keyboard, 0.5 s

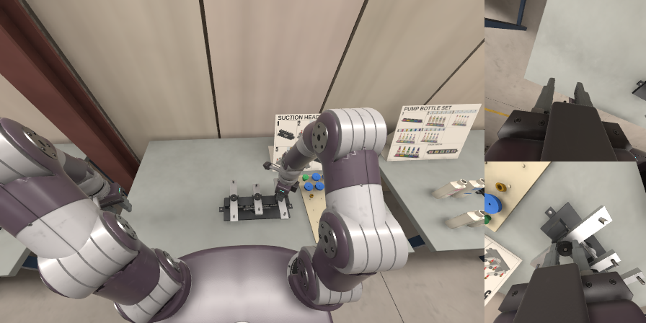R 165 663 355, 0 100 0, -46 0 -89, 28. L -429 594 259, 0 100 -1, 94 0 34, 40. Base. Camera 783, 0 78 63, 100 0 0

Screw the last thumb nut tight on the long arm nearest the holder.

R> e43 z15
